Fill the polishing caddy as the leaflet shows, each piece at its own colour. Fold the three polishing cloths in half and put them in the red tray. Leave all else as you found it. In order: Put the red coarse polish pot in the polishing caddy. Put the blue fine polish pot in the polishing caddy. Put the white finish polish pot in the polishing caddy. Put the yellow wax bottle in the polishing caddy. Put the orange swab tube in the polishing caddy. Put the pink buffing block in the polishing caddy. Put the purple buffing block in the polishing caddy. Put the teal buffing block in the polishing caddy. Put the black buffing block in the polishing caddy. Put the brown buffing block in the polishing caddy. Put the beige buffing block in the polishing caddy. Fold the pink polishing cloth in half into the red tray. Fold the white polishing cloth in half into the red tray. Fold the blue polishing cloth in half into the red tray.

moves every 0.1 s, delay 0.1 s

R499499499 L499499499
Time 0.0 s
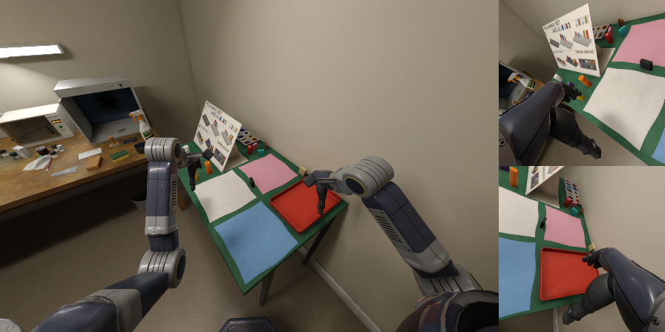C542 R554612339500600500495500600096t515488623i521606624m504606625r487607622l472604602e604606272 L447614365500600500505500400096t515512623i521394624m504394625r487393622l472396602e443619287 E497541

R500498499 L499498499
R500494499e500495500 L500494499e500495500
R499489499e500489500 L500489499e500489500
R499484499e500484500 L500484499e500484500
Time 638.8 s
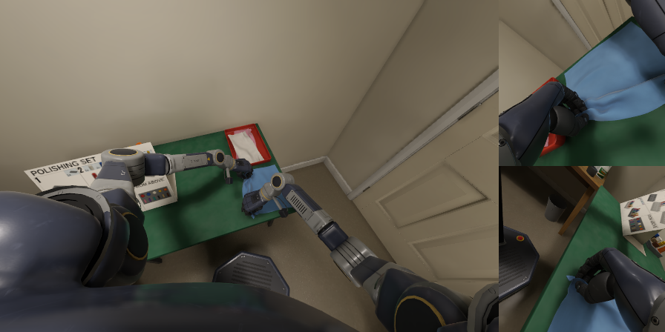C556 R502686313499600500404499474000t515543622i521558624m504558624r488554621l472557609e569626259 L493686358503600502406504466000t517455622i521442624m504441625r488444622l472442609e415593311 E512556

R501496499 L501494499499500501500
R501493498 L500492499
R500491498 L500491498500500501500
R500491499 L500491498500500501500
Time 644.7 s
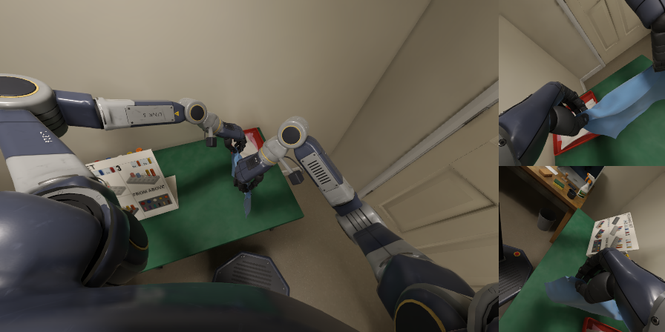C556 R499622312500600500403500475000t515543622i521557624m504558624r488554621l472556609e572612279 L485628356499600500406499466000t517455622i521442624m504441625r488444622l472442609e401546309 E512556

B548532499
B550533499
B550533499
B548532499
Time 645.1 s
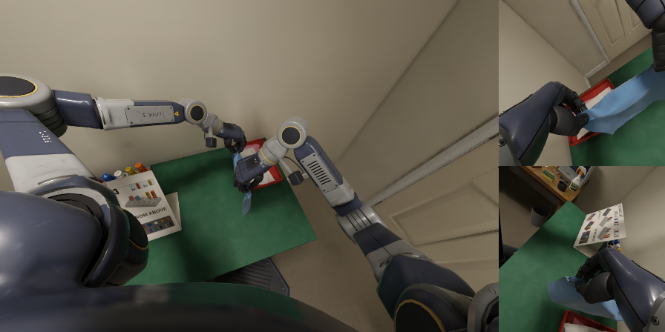C556 R499622311500600500403500474000t515543622i521557624m504558624r488554621l472556609e572612280 L485628355500600500406499466000t517455622i521442624m504441625r488444622l472442609e400546310 E512556

B544529499
B538525499
B530519499
B521513499
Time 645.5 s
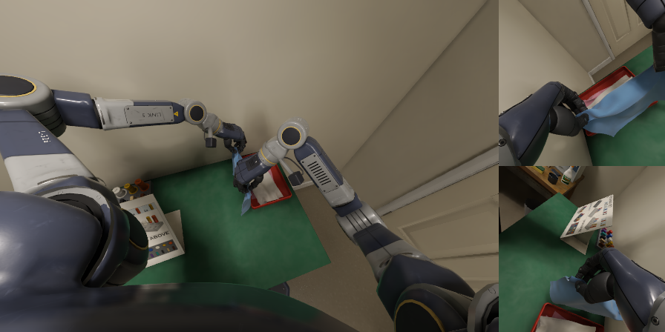C557 R499622310500600500403500474000t515543622i521557624m504558624r488554621l472556609e573612278 L485628354500600500406500466000t517455622i521442624m504441625r488444622l472442609e401545308 E512556

B511507500
hold
hold
R501499498
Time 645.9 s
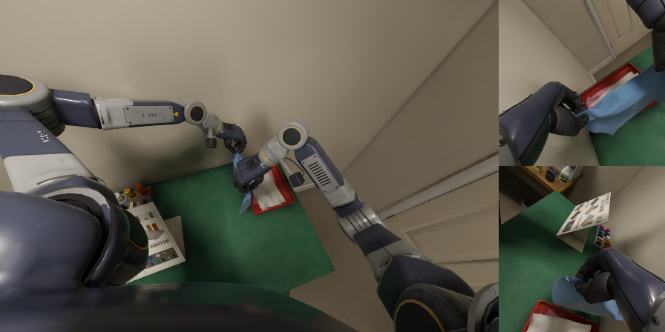C556 R499622310500600500403500474000t515543622i521557624m504558624r488554621l472556609e572612279 L485628354499600500406499466000t517455622i521442624m504441625r488444622l472442609e400545309 E512556

hold
hold
L500500501
hold
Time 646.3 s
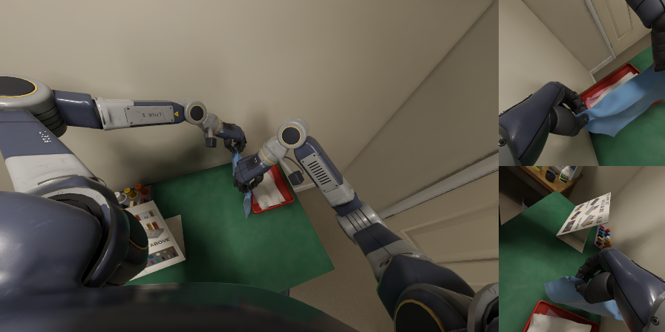C556 R499622311500600500403500474000t515543622i521557624m504558624r488554621l472556609e572612280 L485628355499600500406499466000t517455622i521442624m504441625r488444622l472442609e400546310 E512556

hold
hold
hold
hold
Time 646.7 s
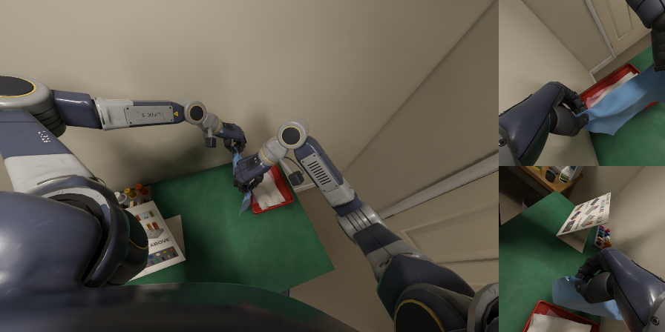C556 R499622311500600500403500474000t515543622i521557624m504558624r488554621l472556609e572612280 L485628355499600500406499466000t517455622i521442624m504441625r488444622l472442609e400546310 E512556

hold
hold
hold
hold
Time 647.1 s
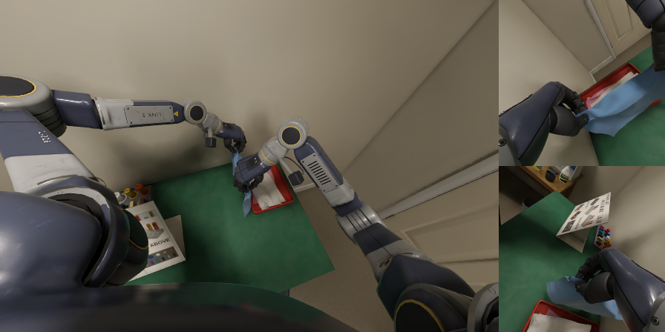C556 R499622311500600500403500474000t515543622i521557624m504558624r488554621l472556609e572612280 L485628355499600500406499466000t517455622i521442624m504441625r488444622l472442609e400546310 E512556

hold
hold
hold
hold
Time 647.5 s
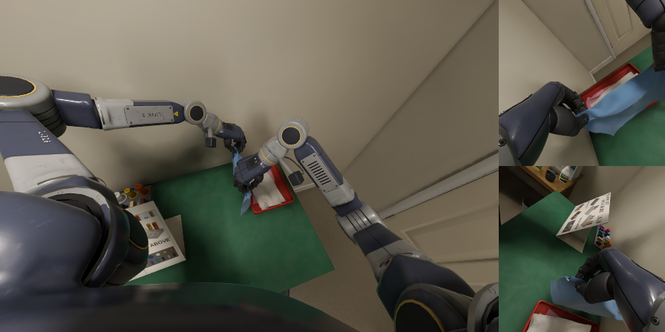C556 R499622311500600500403500474000t515543622i521557624m504558624r488554621l472556609e572612280 L485628355499600500406499466000t517455622i521442624m504441625r488444622l472442609e400546310 E512556

hold
hold
hold
hold
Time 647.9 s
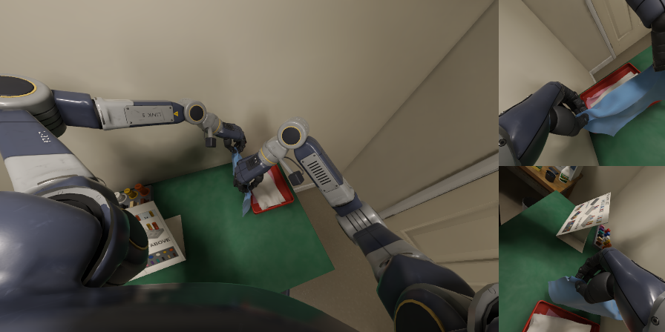C556 R499622311500600500403500474000t515543622i521557624m504558624r488554621l472556609e572612280 L485628355499600500406499466000t517455622i521442624m504441625r488444622l472442609e400546310 E512556

hold
hold
hold
hold
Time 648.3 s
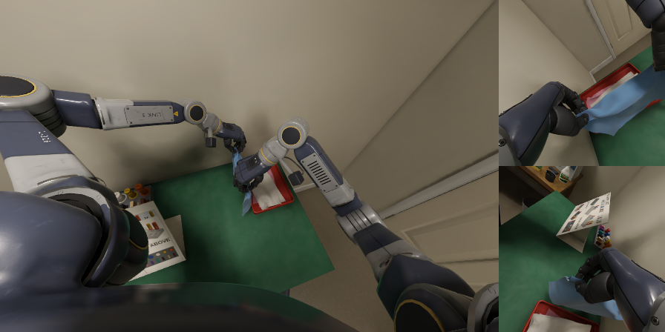C556 R499622311500600500403500474000t515543622i521557624m504558624r488554621l472556609e572612280 L485628355499600500406499466000t517455622i521442624m504441625r488444622l472442609e400546310 E512556

hold
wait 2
R501499499 L501499499
R502497502 L502497501
R503495505 L502495504501500500500
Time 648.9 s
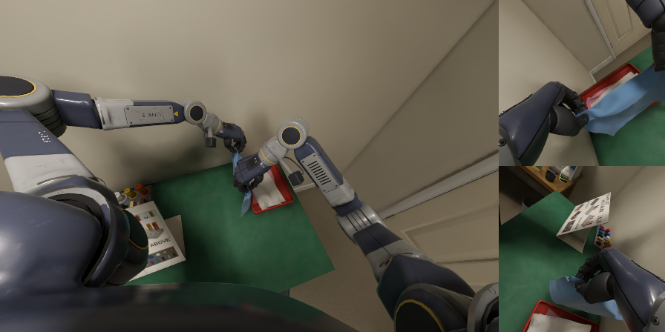C556 R499622311500600500403500474000t515543622i521557624m504558624r488554621l472556609e572612280 L485628355499600500406499466000t517455622i521442624m504441625r488444622l472442609e400546310 E512556

R503494506 L503493506502500501500
R504494507500501500500 L504493507502500501500
R505495508 L505494508502499500500
R507496509 L506495509502499500500
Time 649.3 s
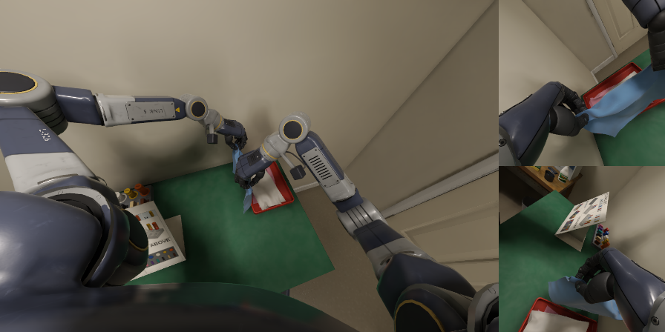C556 R500620314500600500403500475000t515543622i521557624m504558624r488554621l472556609e572610282 L486626358499600502406499466000t517455622i521442624m504441625r488444622l472442609e402545311 E512556

R508497510 L507496510503500501500
R509499511 L508498509
R509500510 L509500509502500501500
R510500509 L510500509502500501500
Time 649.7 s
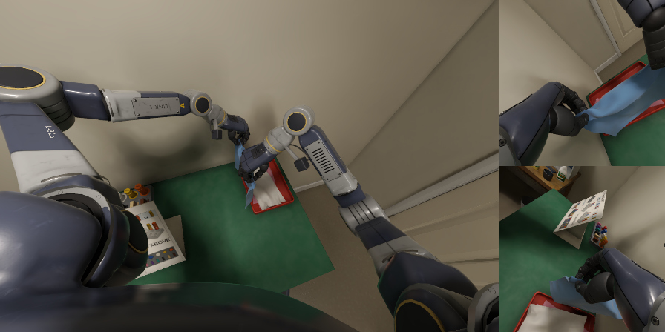C556 R503619319500600500403500475000t515543622i521557624m504558624r488554621l472556609e573608284 L489624363498600505406500466000t517455622i521442624m504441625r488444622l472442609e405544313 E512556

R510501507 L509500508502500500500
R509501506 L508501506502500500500
R507501505 L508501505
R506501504 L506501504
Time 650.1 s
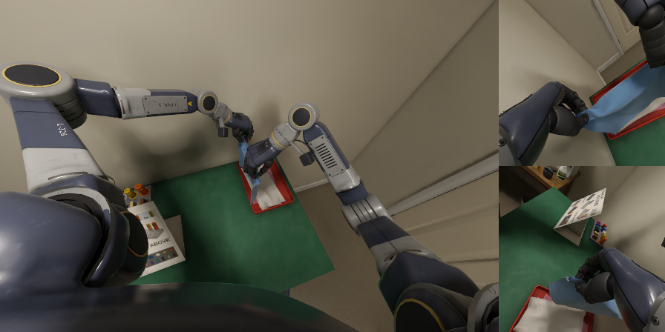C556 R507620323500600500403500475000t515543622i521557624m504558624r488554621l472556609e574607284 L493625367497600508406500466000t517455622i521442624m504441625r488444622l472442609e409544317 E512556

R504501502 L504501501501500500500
hold
hold
hold
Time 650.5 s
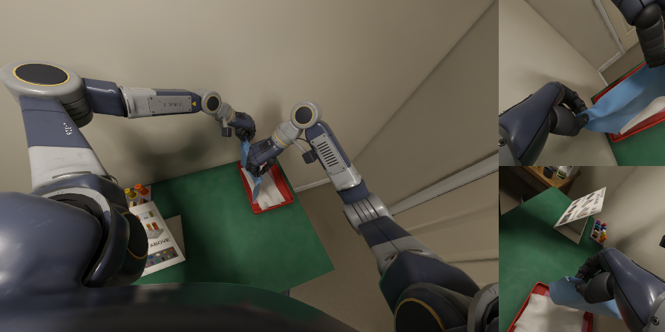C556 R508620324500600500403500475000t515543622i521557624m504558624r488554621l472556609e575607284 L494626368497600508406500466000t517455622i521442624m504441625r488444622l472442609e410545317 E512556

hold
hold
R501499499
hold
hold
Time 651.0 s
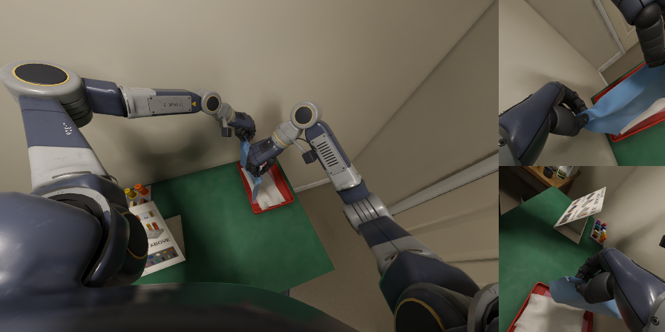C556 R508620324500600500403500475000t515543622i521557624m504558624r488554621l472556609e575607284 L494626368497600508406500466000t517455622i521442624m504441625r488444622l472442609e410545317 E512556

hold
hold
hold
hold
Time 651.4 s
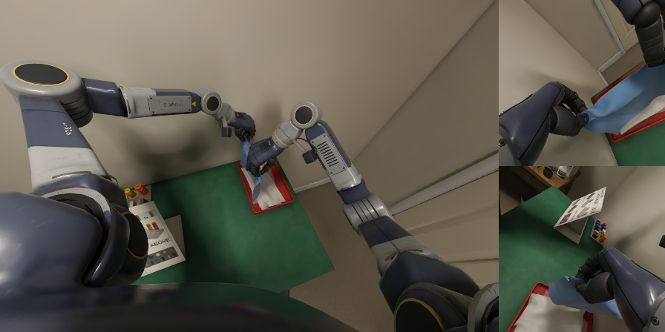C556 R508620325500600500403500475000t515543622i521557624m504558624r488554621l472556609e575607284 L494626368497600508406500466000t517455622i521442624m504441625r488444622l472442609e410545317 E512556

hold
hold
hold
hold
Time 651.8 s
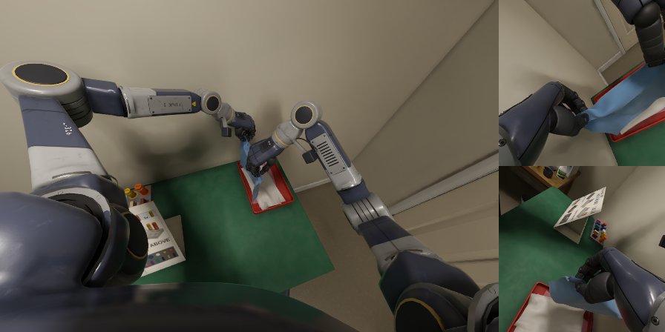C556 R508620324500600500403500475000t515543622i521557624m504558624r488554621l472556609e575607284 L494626368497600508406500466000t517455622i521442624m504441625r488444622l472442609e410545317 E512556

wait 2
R500503499 L501501499
R501507499 L502504500
R501509499 L503506500500500501500
R502510499 L503506499
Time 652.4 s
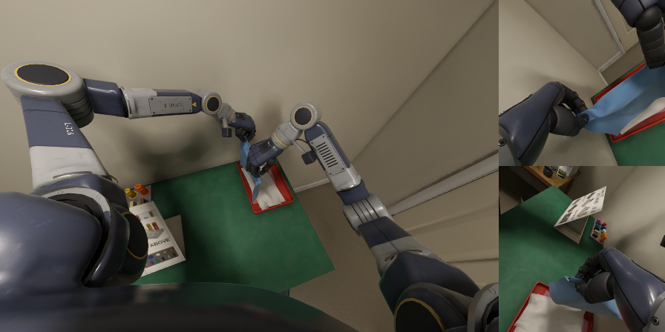C556 R509622325500600500403500475000t515543622i521557624m504558624r488554621l472556609e575608283 L494627369497600508406500466000t517455622i521442624m504441625r488444622l472442609e411545318 E512556

R503510499 L504506499
R503510499 L505506500
R503510500501501501500 L506505501
R504510500 L507505501
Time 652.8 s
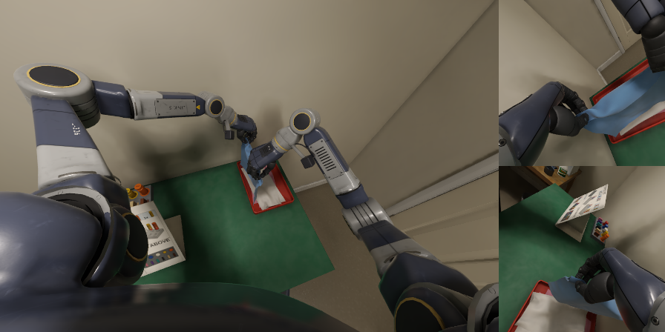C556 R509626325500600500403500475000t515543622i521557624m504558624r488554621l472556609e575610281 L496630369497600508406500466000t517455622i521441624m504441625r488444622l472442609e413547319 E512556

R506509500 L509505501
R507508501 L511504502
R510506502 L511504502
R513505503 L511504502
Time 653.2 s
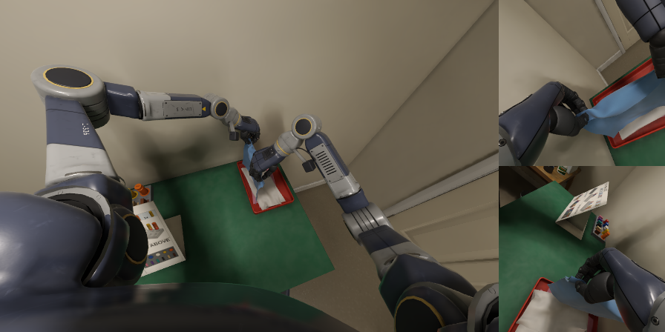C556 R511630326499600500403499476000t515543622i521557624m504558624r488554621l472556609e576612279 L499632370497600508406500466000t517455622i521441624m504441625r488444622l472442609e416548321 E512556

R514505503 L511504502
R514505503 L511503502
R513505503 L510503502
R511505502 L509504501
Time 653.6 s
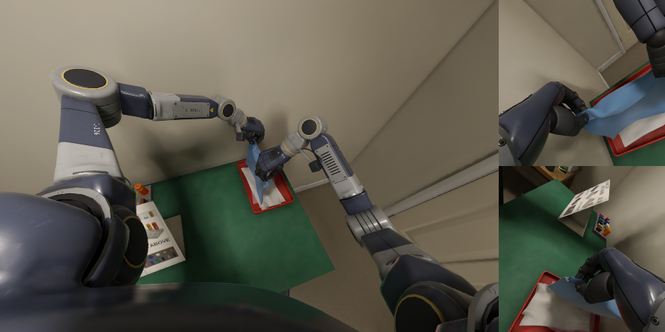C556 R517633327499600500403499476000t515543622i521557624m504558624r488554621l472556609e577612277 L504634372496600508406500466000t517455622i521441624m504441625r488444622l472442609e421550324 E512556

R510505502 L508504501
R509504502 L507504501
R507504501 L506503501
R506504501 L505503501
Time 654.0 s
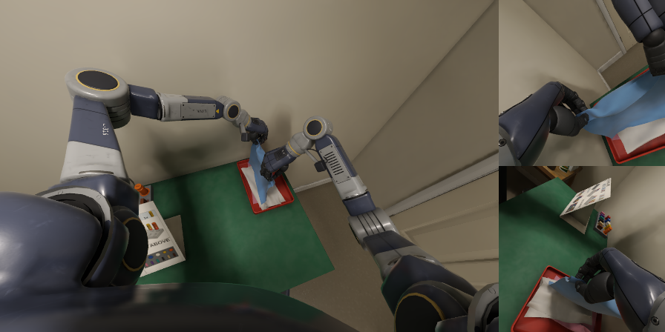C556 R522636329499600500403499476000t515543622i521557624m504558624r488554621l472556609e579613276 L508636373497600508406500466000t517455622i521441624m504441625r488444622l472442609e425552325 E512556

R506504501 L505503500
R506504501 L504503499
L502502499
L501500499
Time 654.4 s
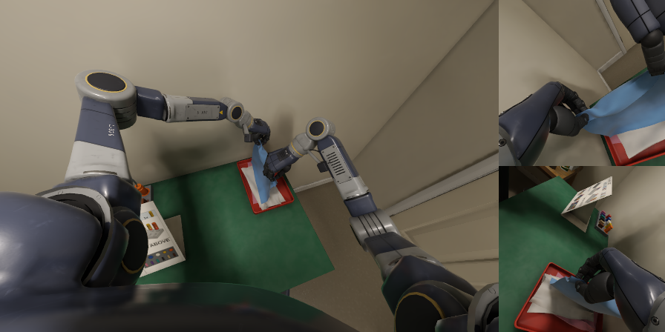C556 R524637330499600500403499476000t515543622i521557624m504558624r488554621l472556609e579613275 L510638373497600508406500466000t517455622i521441624m504441625r488444622l472442609e426553326 E512556

hold
hold
hold
hold
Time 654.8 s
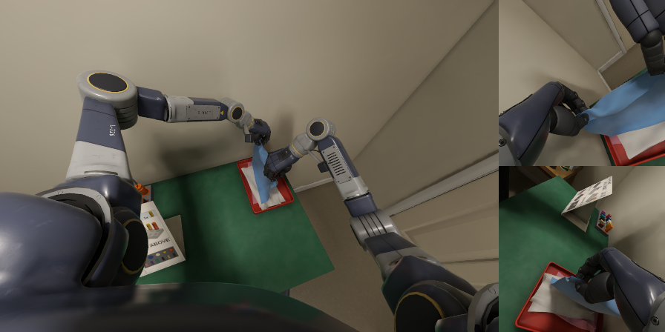C556 R524638330499600500403499476000t515543622i521557624m504558624r488554621l472556609e579613275 L510638373497600508406500466000t517455622i521441624m504441625r488444622l472442609e426553326 E512556

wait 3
R499497498 L498498498
R497495497 L496497497
R496494497 L495497496
R496493497 L494497496
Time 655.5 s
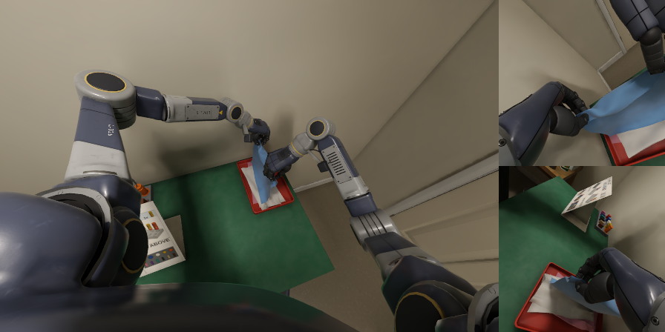C556 R524637329499600501403499476000t515543622i521557624m504558624r488554621l472556609e579613275 L509637373497600508406500466000t517455622i521441624m504441625r488444622l472442609e425552326 E512556

R496493497500499499500e502495505 L494497496499500499500
R495493496 L494496496
R494493496 L493497496
R493493496 L491497496
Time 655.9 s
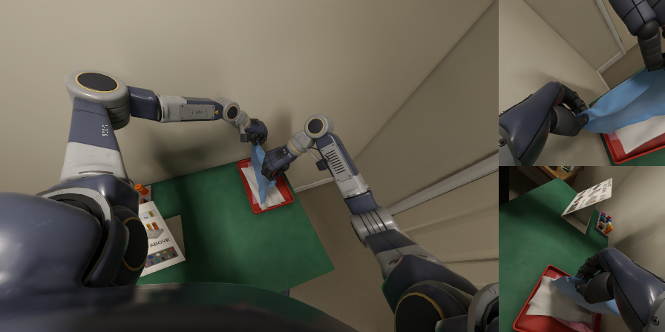C556 R522634329500600500403500475000t515543622i521557624m504558624r488554621l472556609e580612277 L507636372497600508406500466000t517455622i521441624m504441625r488444622l472442609e423552325 E512556

R492493496 L490497495
R490493495 L489497495
R488493495 L489497495
R488494495 L491498496
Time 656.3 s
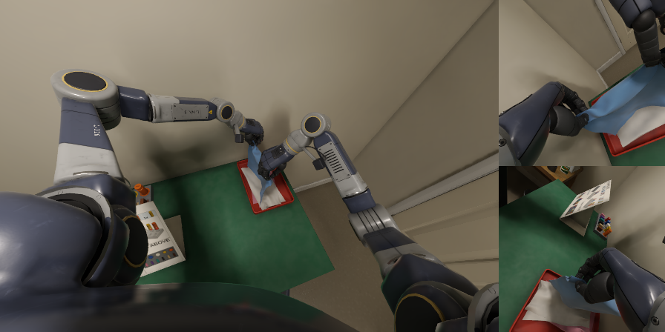C556 R518631327500600500403500475000t515543622i521557624m504558624r488554621l472556609e578611278 L502635370497600508406500466000t517455622i521441624m504441625r488444622l472442609e418551323 E512556

R492496496 L497501498
R497500498 L504505500
R504505500 L508507501
R509509501 L510508501
